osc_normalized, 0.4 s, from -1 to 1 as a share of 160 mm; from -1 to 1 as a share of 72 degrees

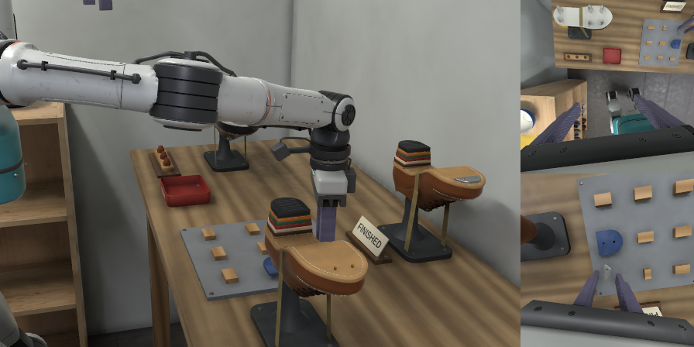R 583 -340 32, 1 0 -100, 46 89 0, 39. L 336 161 430, 0 0 -100, 0 -100 0, 128. Camera 29 -1131 531, 44 83 -34, 88 -47 2

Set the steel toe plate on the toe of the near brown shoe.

[-0.004, 0.005, -0.120, 0.000, 0.001, -0.028, 0.99, 0.000, 0.000, 0.000, 0.000, 0.000, 0.000, -1.00]
